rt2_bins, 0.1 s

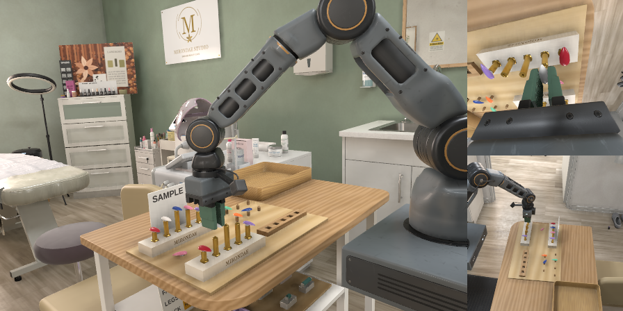R 432 279 110, -1 -1 -100, -6 100 -1, 12. Base. Camera -126 741 391, 71 -68 -19, -70 -71 -5

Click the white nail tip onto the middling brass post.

0 128 127 122 128 128 128 255 128 128 128
